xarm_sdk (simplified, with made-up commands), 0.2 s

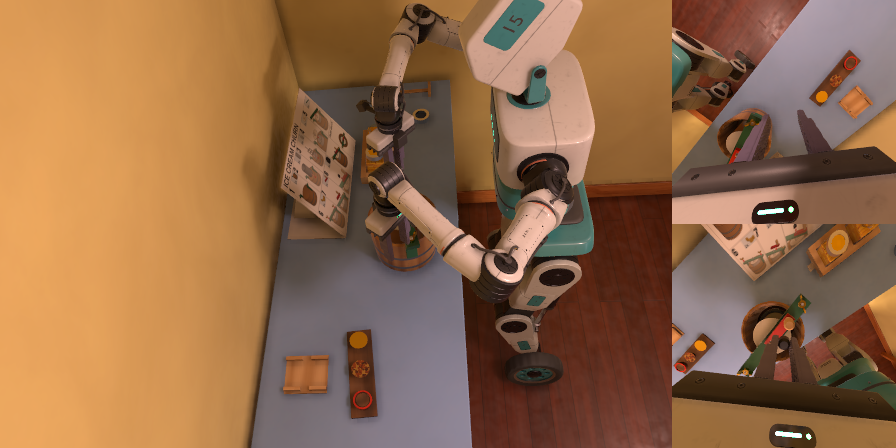R 406 28 313, 0 -1 -100, -71 -70 1, 21. L 399 301 335, 0 0 -100, 63 78 -1, 50. Base. Camera 291 1143 1590, 17 -58 -79, -98 -6 -16
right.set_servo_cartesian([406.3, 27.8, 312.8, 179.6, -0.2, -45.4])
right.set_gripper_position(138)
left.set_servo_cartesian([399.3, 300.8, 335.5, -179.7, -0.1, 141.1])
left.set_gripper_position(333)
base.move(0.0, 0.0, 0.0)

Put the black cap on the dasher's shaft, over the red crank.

right.set_servo_cartesian([401.4, 66.7, 284.7, 180.2, 0.0, -44.7])
right.set_gripper_position(0)
left.set_servo_cartesian([399.4, 300.7, 335.5, -179.6, 0.0, 141.1])
